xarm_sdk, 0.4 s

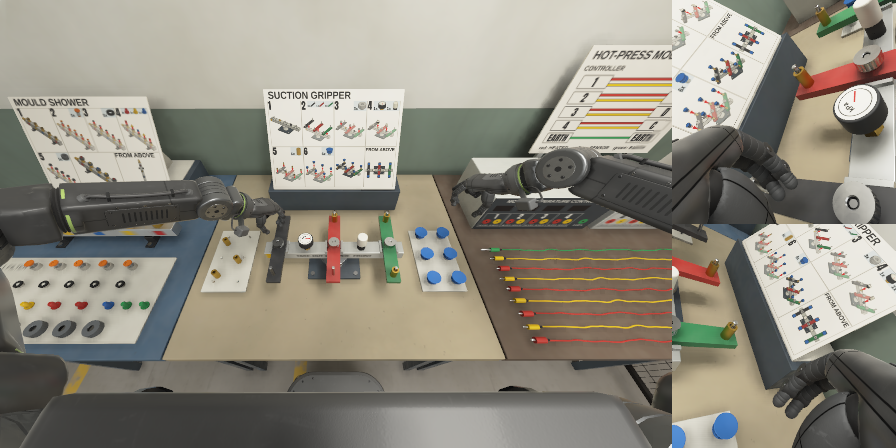R 508 -328 224, 0 1 -100, 77 64 1, 40, tips 13 13 105, 20 65 105, 5 66 105, -8 33 55, -18 32 50. L 511 176 140, 1 0 -100, -70 71 -1, 28, tips 12 -19 105, 20 -60 105, 5 -59 105, -9 -34 55, -18 -33 50. Base. Head 0 52. Camera 129 -1 645, 61 0 -79, 0 -100 0
right.set_servo_cartesian([508.3, -328.4, 224.0, 179.7, -0.2, 130.1])
right.set_gripper_position(421)
right.move_thumb(12.6, 13.2, 104.6)
right.move_index(20.0, 65.4, 104.8)
right.move_middle(4.9, 66.0, 105.5)
right.move_ring(-8.0, 33.5, 55.3)
right.move_little(-17.9, 32.4, 49.6)
left.set_servo_cartesian([510.8, 175.7, 140.0, -179.7, 0.3, -135.2])
left.set_gripper_position(292)
left.move_thumb(12.4, -18.9, 104.9)
left.move_index(19.6, -59.6, 105.1)
left.move_middle(5.0, -58.8, 104.8)
left.move_ring(-8.5, -34.3, 55.0)
left.move_little(-18.1, -32.6, 49.8)
base.move(0.0, 0.0, 0.0)
head.move(-0.1, 52.1)

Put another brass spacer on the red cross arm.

right.set_servo_cartesian([508.2, -328.1, 224.0, 179.8, -0.2, 130.2])
right.set_gripper_position(424)
right.move_thumb(12.8, 13.2, 104.6)
right.move_index(20.0, 66.2, 105.1)
right.move_ring(-8.1, 33.6, 54.6)
right.move_little(-17.8, 32.5, 49.7)
left.set_servo_cartesian([481.4, 274.2, 108.3, -180.0, 0.2, -135.2])
left.set_gripper_position(293)
left.move_thumb(12.5, -18.8, 104.9)
left.move_index(19.5, -59.5, 105.2)
left.move_middle(5.0, -58.9, 104.7)
left.move_ring(-8.5, -34.4, 54.5)
left.move_little(-17.6, -32.7, 49.3)
base.move(-0.1, 0.1, 0.0)
head.move(0.0, 52.0)
